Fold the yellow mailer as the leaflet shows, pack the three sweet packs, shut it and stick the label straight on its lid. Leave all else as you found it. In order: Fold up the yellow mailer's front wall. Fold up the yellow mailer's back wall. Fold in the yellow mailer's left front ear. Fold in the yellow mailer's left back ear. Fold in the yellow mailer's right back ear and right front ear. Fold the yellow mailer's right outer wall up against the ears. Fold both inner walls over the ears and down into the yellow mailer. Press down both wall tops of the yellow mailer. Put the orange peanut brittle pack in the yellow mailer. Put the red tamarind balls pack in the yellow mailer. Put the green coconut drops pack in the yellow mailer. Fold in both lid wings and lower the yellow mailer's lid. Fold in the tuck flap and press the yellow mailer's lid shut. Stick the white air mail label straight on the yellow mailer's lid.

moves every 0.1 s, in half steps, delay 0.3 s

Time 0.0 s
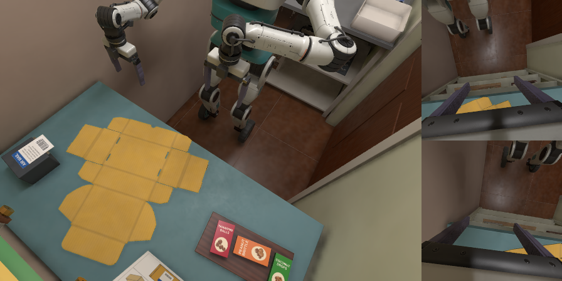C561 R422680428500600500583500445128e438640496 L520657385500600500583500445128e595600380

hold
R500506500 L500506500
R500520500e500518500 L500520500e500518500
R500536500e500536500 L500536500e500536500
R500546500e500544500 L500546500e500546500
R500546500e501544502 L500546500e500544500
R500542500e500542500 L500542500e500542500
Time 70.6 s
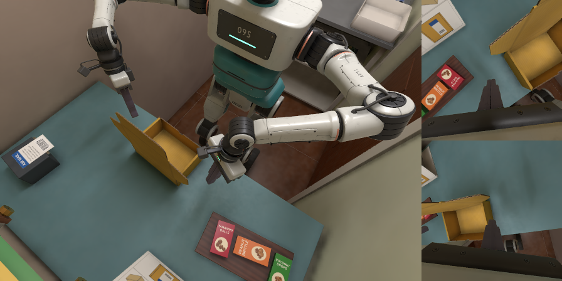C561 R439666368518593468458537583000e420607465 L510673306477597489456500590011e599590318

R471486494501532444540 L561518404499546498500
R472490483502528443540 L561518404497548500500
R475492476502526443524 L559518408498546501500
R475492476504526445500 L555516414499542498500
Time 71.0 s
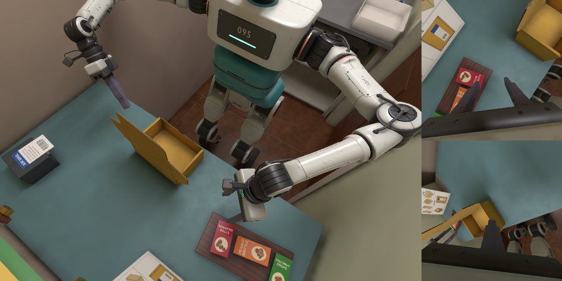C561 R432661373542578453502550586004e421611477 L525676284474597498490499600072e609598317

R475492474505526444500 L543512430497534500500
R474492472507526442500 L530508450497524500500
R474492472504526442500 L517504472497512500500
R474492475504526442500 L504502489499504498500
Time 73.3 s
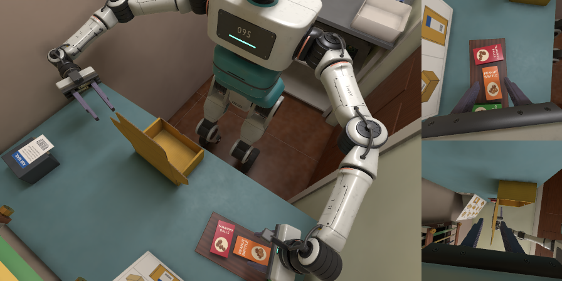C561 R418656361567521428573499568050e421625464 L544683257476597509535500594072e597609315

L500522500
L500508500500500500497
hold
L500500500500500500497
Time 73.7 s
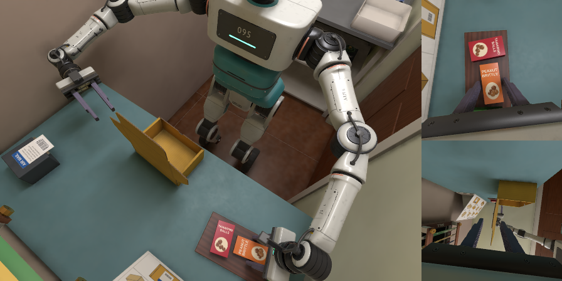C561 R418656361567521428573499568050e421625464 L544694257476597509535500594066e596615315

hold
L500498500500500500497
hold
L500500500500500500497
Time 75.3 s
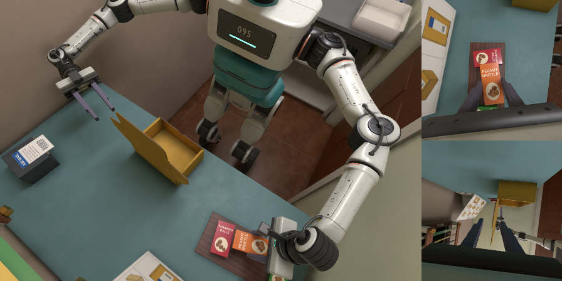C561 R418656361567521428573499568050e421624464 L540681262475597506526500597054e604605316

L429482609501450502500e485462504
L431482607501450502500e467458502
L431482607503450500500e448460501
L428484604503450500500e430462503
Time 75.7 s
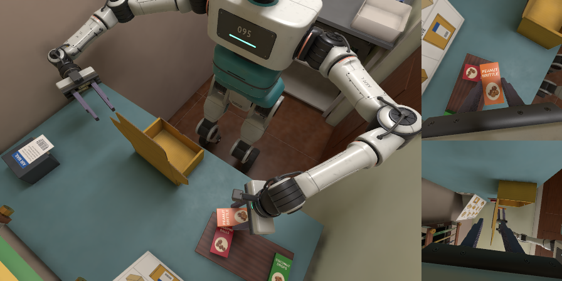C561 R418656361567521429573499568050e421624464 L527677283475597497492501600054e610598317

L426488601503450500500e409462509
L419490596500452500500
L415492589500454500500
L410496583501460502500
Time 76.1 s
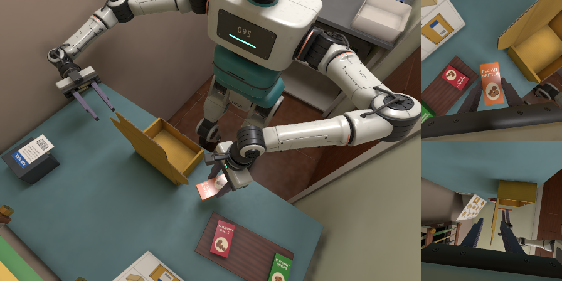C561 R418656361567521428573499568050e421625464 L511673306477597488456500590054e599589318

L406500578501468502500
L407506573501480502500
L408512567501492502500
L411518562501498502500
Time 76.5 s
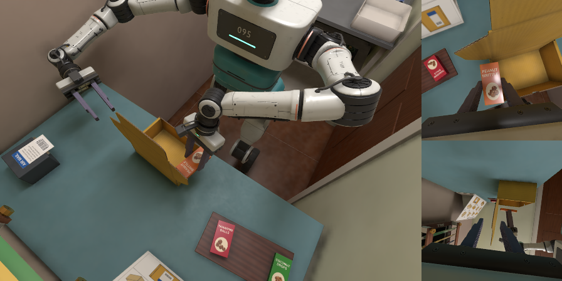C561 R418656361567521428573499568050e421625464 L492671326482597481429501570054e574583323

L418524554e421522552
L446548535e443530538
L472570516
L491580504
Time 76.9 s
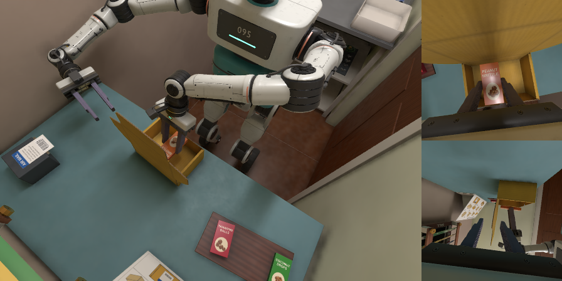C561 R418656361567521428573499568050e421625464 L472674341484597480422500563054e551587333

R500500500 L498574501
L500556500
L500536500498500501516
L502516499
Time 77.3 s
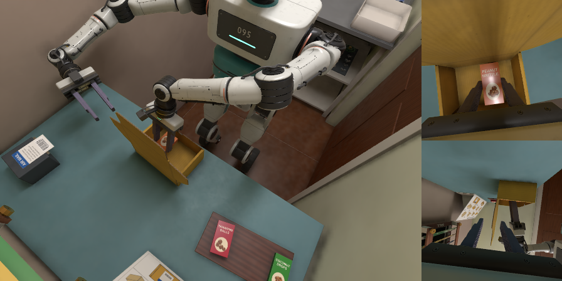C561 R418656361567521428573499568050e421625464 L464688347484597480422500563054e542596339

L502502499500500500500
hold
hold
hold
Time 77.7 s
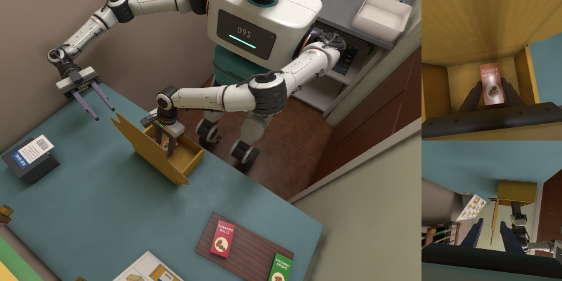C561 R418656361567521428573499568050e421625464 L464696347483596480422500563054e540600340

L500500500
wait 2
L500482500
L500458500
L499428498
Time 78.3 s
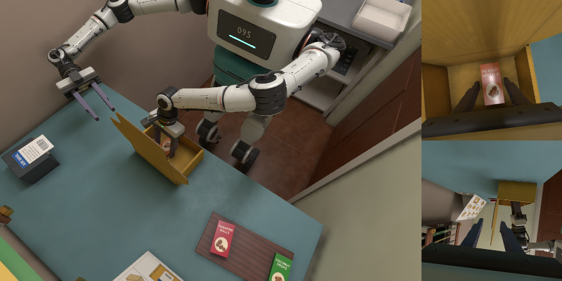C561 R418656361567521428573499568050e421625464 L464697347484597480422500563070e540601340

L505408496
L528416484497500502500
L554438465494500505500
L580460447492500506500
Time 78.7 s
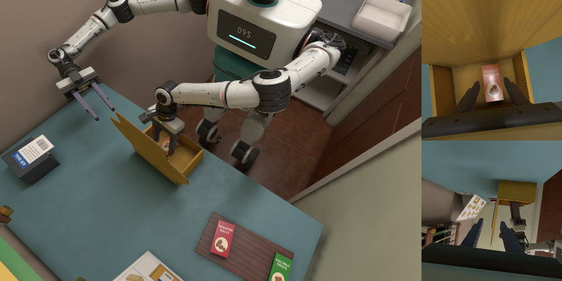C561 R418656361567521428573499568050e421625464 L464688346484597480422500563070e542595339

L599476435490500507500
L604486429492500506500e609466455
L602492426495500504500e610476463
L599496423
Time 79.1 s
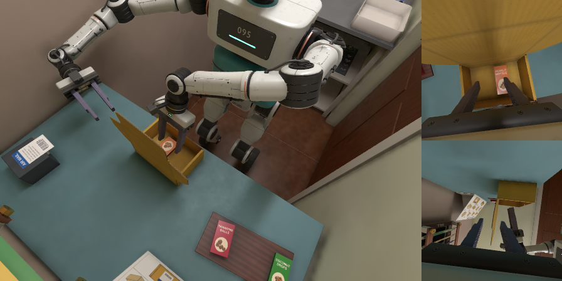C561 R418656361567521429573499568050e421625464 L475673339480595476422500563070e555584332

L599500418499498498500
L592504416499496498500
L582506413499494498503e591512491
L562512406500488500500e562514496
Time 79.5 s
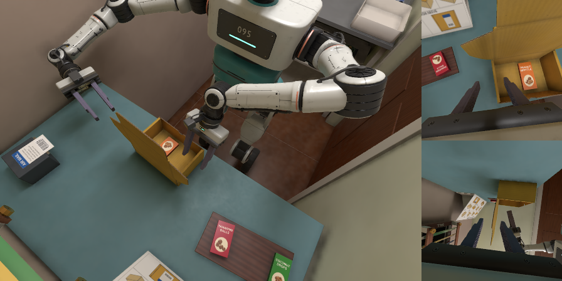C561 R418656361567521428573499568050e421625464 L497670323476593471422499563070e580579323

L537520397500482500500
L520526390499476498500e502542486
L512528386499472498500e486546485
L509528386500472500500
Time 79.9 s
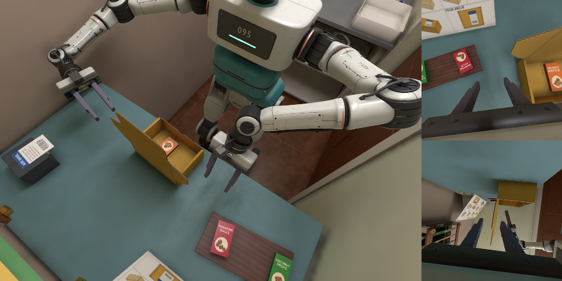C561 R418656361567521429573499568050e421625464 L515672303477593470419499559071e600582320

L507526392500474500500
L503520418497478500500
L502512446497486500500
L500506473498492501500
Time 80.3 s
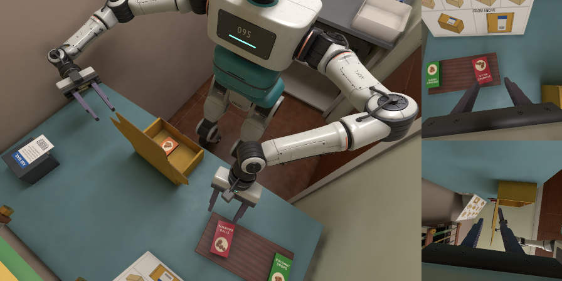C561 R418656361567521428573499568050e421625464 L519678279484593467409499542073e599591317

L497500492498498501500
hold
hold
L500500500
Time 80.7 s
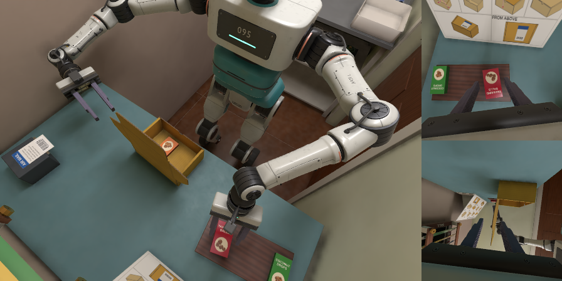C561 R418656361567521428573499568050e421625464 L520681265488593465405500531073e594595317

hold
L501506502
L502514509
L502530509500500500497
L500550500
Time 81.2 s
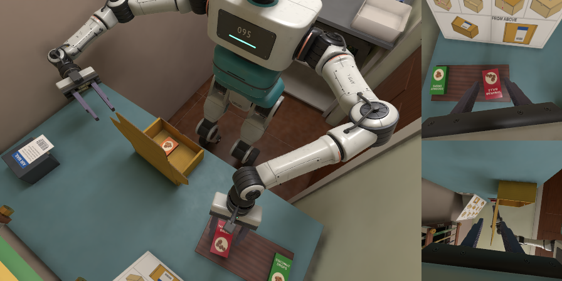C561 R418656361567521428573499568050e421625464 L520681265488593465405500531073e594595317

L499556496
L499548496
L498530497500500500497
L499512498
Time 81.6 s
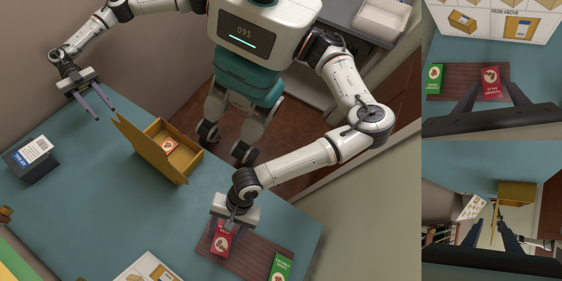C561 R418656361567521428573499568050e421625464 L520688266488593465405500532071e593598316

L500502500500500500497
L500500500
L500500500500500500497
hold
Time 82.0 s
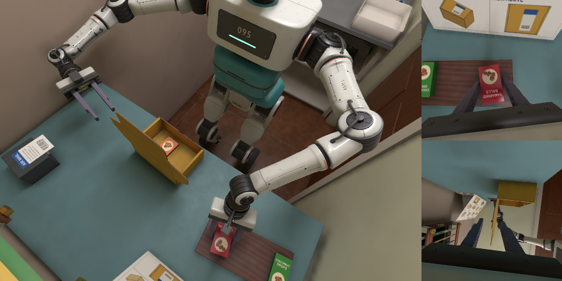C561 R418656361567521429573499568050e421625464 L520695266488593465405500531067e591602316

L498500501500500500497
hold
L500498500500500500497
hold
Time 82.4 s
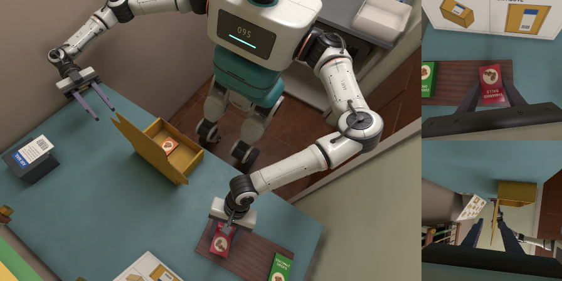C561 R418656361567521428573499568050e421625464 L520695266488593465405500531061e591602316

hold
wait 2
L500482500
L502464503
L502442509e514462505
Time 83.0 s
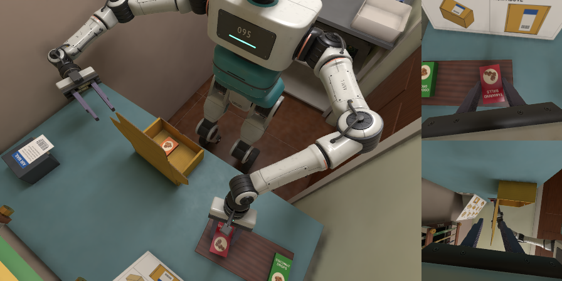C561 R418656361567521428573499568050e421625464 L520695266488593465405500531057e591602316

L500430520500502500500
L493446560500512500500
L484472602500522500500
L476484621500526500500
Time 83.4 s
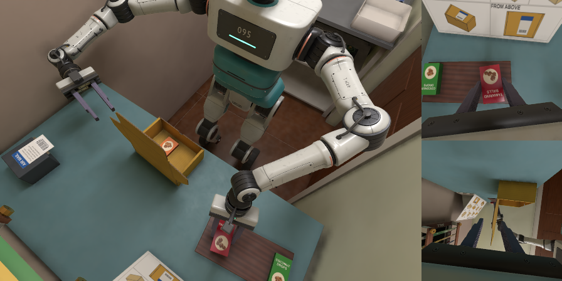C561 R418656361567521428573499568050e421625464 L520688267488593465405500532057e593597316

L468484624500526500500
L461482624502524499500e478474507
L453480623502522499500e459472508
L445480619502516499500e443474510
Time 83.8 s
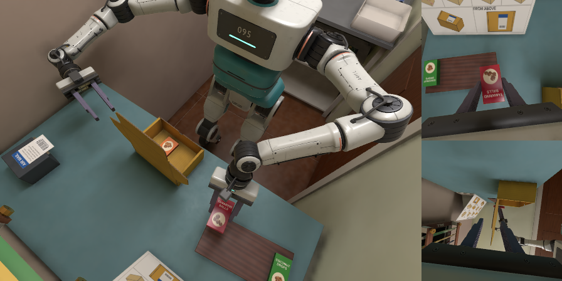C561 R418656361567521429573499568050e421625464 L517679286483593466410500544057e598590318

L439482616500512500500e426478515
L433484603500510500500e417484520
L425490589501506502500e411492525
L411502565503504500500e406506528
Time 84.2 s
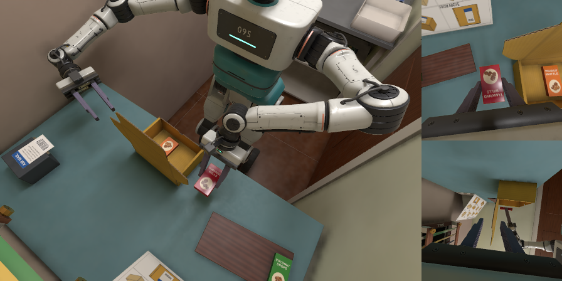C561 R418656361567521429573499568050e421625464 L507675313479593469418500558057e589584319

L406518541e407520530
L427542520
L456564508
L481578502
